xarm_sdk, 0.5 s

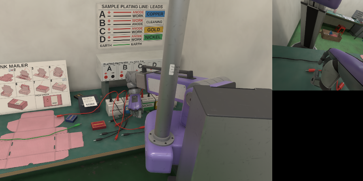R 422 219 78, 12 -31 -94, -98 10 -16, 5, tips 18 31 104, 18 65 105, 6 36 87, -8 31 78, -18 32 70. Base. Camera -673 276 819, 88 -1 -47, 2 -100 5
arm.set_servo_cartesian([422.0, 219.5, 78.2, -170.3, -17.1, -98.6])
arm.set_gripper_position(45)
arm.move_thumb(17.6, 30.7, 103.7)
arm.move_index(18.0, 65.2, 104.8)
arm.move_middle(6.3, 36.0, 86.9)
arm.move_ring(-8.5, 31.3, 78.1)
arm.move_little(-18.3, 32.5, 70.0)
base.move(0.0, 0.0, 0.0)

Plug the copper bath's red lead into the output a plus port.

arm.set_servo_cartesian([404.0, 229.9, 46.5, -177.8, -13.5, -68.8])
arm.move_thumb(17.5, 30.0, 104.3)
arm.move_index(18.2, 64.9, 105.4)
arm.move_middle(6.2, 36.2, 87.2)
arm.move_ring(-8.4, 31.5, 77.5)
arm.move_little(-18.1, 32.7, 70.5)
base.move(0.1, -0.1, 0.0)
